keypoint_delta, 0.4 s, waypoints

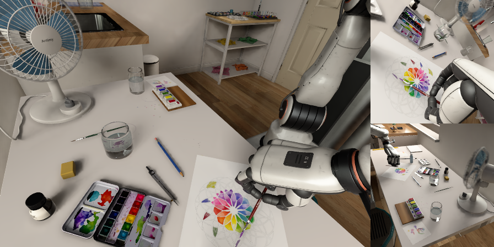R 206 394 224, 12 98 18, -83 0 55, 0, tips 24 56 155, 27 77 156, 9 64 89, -15 61 80, -31 57 75. Base. Camera 436, 4 63 77, 100 -7 0

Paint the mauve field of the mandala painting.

R489501486500501501500501501t502505497i501495497r501500500l501500500 B500500500
